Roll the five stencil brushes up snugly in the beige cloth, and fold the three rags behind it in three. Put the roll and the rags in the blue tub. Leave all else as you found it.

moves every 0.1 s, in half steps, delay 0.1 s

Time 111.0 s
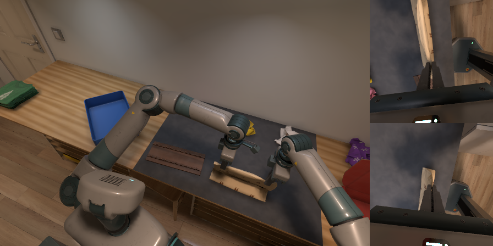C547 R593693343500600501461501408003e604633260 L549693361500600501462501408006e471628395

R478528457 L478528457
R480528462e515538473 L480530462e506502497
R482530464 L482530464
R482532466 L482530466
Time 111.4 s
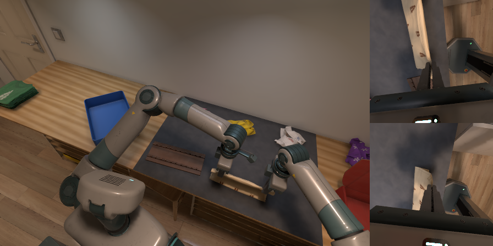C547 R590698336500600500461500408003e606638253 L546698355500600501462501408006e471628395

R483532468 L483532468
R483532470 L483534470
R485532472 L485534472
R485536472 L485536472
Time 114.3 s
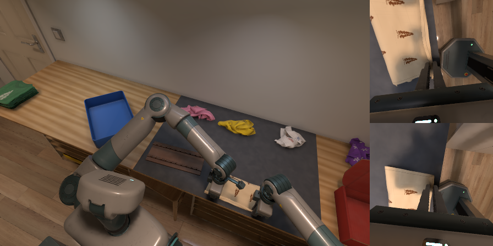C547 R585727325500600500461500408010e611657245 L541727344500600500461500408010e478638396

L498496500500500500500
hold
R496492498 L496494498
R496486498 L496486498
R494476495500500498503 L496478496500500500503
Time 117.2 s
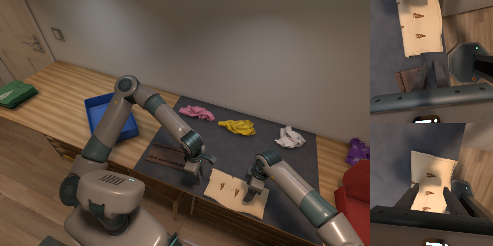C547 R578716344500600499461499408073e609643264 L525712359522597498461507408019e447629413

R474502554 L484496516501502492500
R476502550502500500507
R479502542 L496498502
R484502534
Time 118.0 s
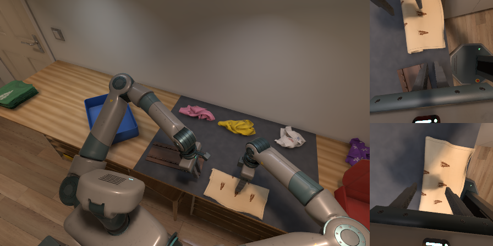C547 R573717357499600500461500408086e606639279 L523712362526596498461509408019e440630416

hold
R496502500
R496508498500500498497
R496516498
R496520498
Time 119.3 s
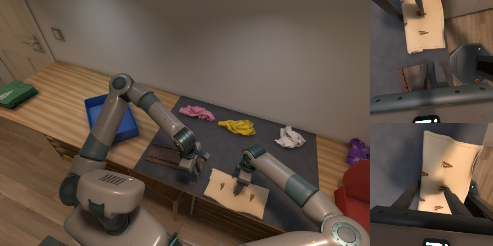C547 R573727357500600500461500408080e608643281 L523712362526596498461509408019e440630416

hold
R498504500
hold
hold
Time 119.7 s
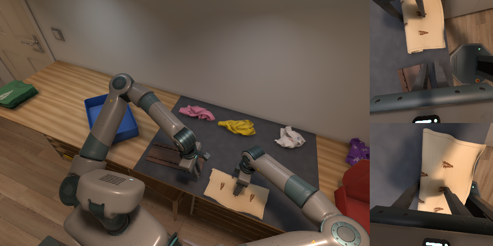C547 R573728356500600500461500408080e608643281 L523712362526596498461509408019e440630416

hold
R498498500500500500497
hold
R498498500500500500497
R498498502
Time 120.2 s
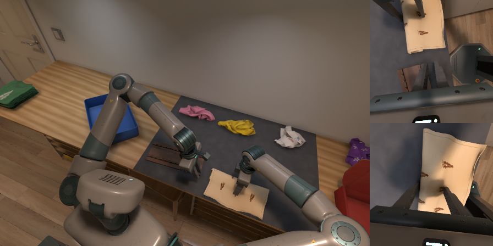C547 R573728357500600500461500408077e608644281 L523712362526596498461509408019e440630416

R500498502500500500497
R500498504
R500498504500500500497
hold
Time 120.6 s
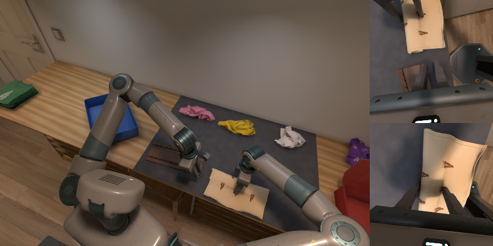C547 R573729357500600500461500408071e608644281 L523712362526596498461509408019e440630416

R498498500500500500497
hold
R498498500500500500497
hold
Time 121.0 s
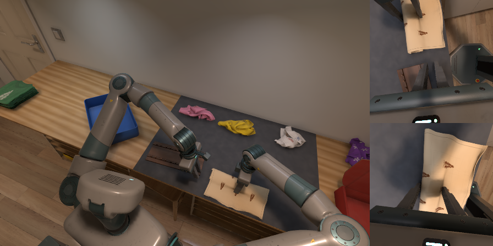C547 R573729357500600500461500408065e608644282 L523712362526596498461509408019e440630416

R498498502500500500497
hold
R498496500500500498497
hold
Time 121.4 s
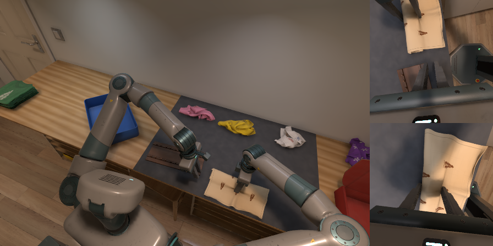C547 R573729357499600500461500408060e608644282 L523712362526596498461509408019e440630416

R496498500500500500497
R496498500500500500500
R498500500500500500497
R498498500
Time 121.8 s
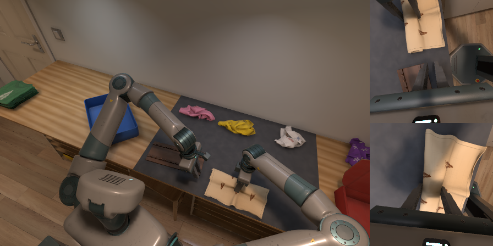C547 R573728358500600500461500408054e608644282 L523712362526596498461509408019e440630416

R498498500500500500497
hold
R496498498500500500497
hold
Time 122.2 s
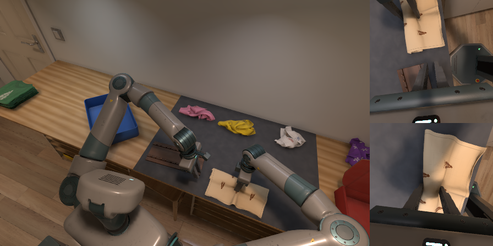C547 R573728358500600500461500408049e608644282 L523712362526596498461509408019e440630416

R496498498500500500497
hold
R498498500
hold
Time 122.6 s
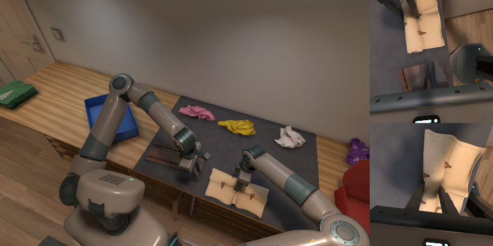C547 R573728357500600500461500408043e608644282 L523712362526596498461509408019e440630416

hold
hold
hold
hold
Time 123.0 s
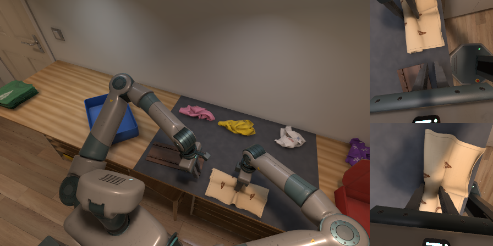C547 R573728358500600500461500408043e608644282 L523712362526596498461509408019e440630416

hold
hold
hold
hold
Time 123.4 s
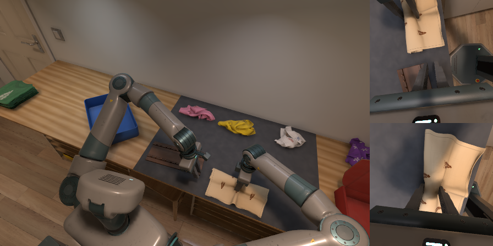C547 R573728358499600500461500408043e608644282 L523712362526596498461509408019e440630416

hold
hold
R498498500500500498497
hold
hold
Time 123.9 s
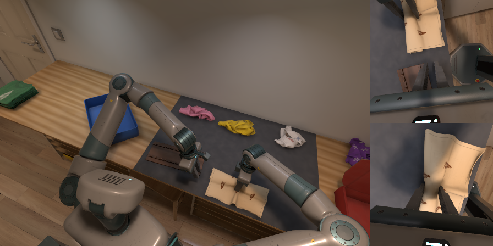C547 R573728357500600500461500408042e608644282 L523712362526596498461509408019e440630416

L498498500
hold
hold
R498496500496500504500
R498494502489500505500
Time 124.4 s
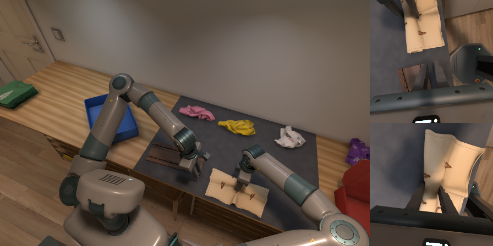C547 R573728358500600500461500408042e608644282 L523712362526596498461509408019e440630416

R498490504481500508500
R499490506477500510500
R499488506475500511497
R499488506472500513500
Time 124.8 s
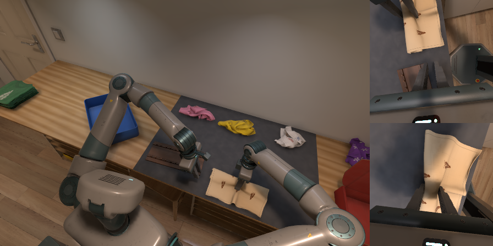C547 R573727358496600491461490408041e607643287 L523712362526596498461509408019e440630416

R499488506468500513497
R499488506466500514500e480504572
R499488506464500514497
R499488506464500514500
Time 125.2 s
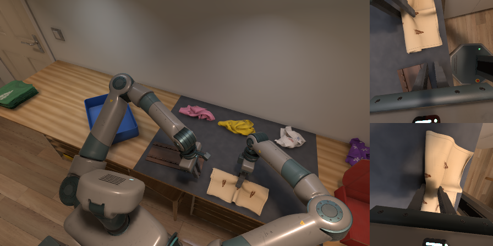C547 R574726359489596474462472412036e605644296 L523712362526596498461509408019e440630416

R499488506464500514497
R501488506464500516500
R501488506464500516497
R501488506466500514500
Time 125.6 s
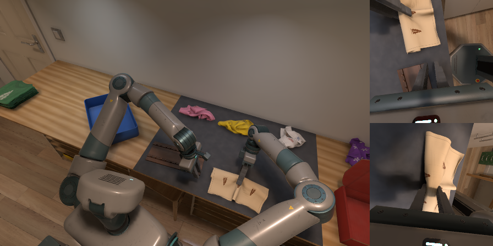C547 R574724360481588456466452420031e601646308 L523712362526596498461509408019e440630416

R499490506466500514497
R499490506468500513500
R498492504471498511500e471530565
R498494502481498508500e479520544
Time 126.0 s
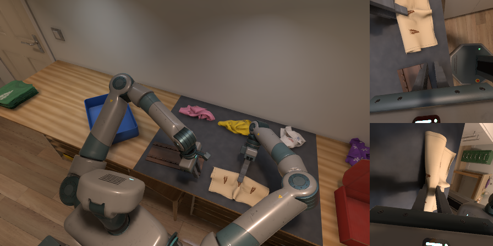C547 R575723361474576440470434431025e598652319 L523712362526596498461509408019e440630416

hold
R498496498496500502500
hold
hold
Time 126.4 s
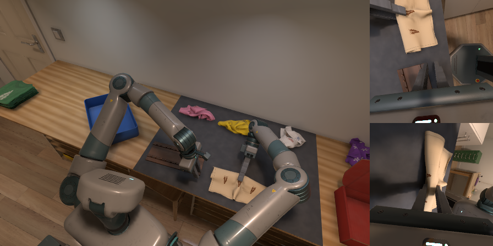C547 R575722362471569434473428436025e595654324 L523712362526596498461509408019e440630416

hold
R496496498502500498507
R496494498504500498513 L498498500500500500503
R496492496506500497500
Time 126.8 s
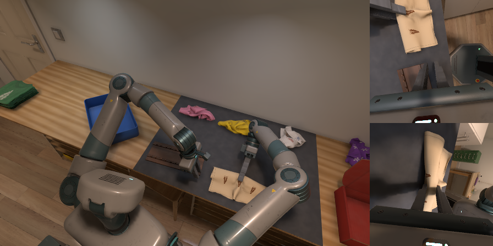C547 R575722362471569434473428436032e595654324 L523712362526596498461509408019e440630416

R498490498506500497503 L500498500
R500486500509500495500 L500498500502500502500
R501480506511500495503 L500498502
R505474511513500493500 L500498502
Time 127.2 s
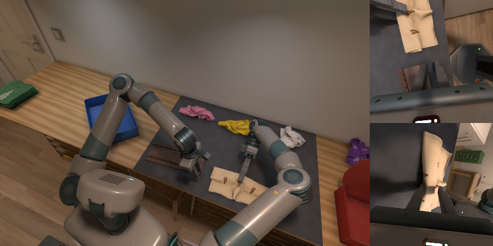C547 R575721361473572436472430434041e596652321 L523711363526597498461509408022e441630416

R507472513513500493503 L500498502500500500503
R508470515513500493500 L500500502500500500500
R508468515513500495503 L502500502500500502510
R508470515513500495500 L506500505502500504500
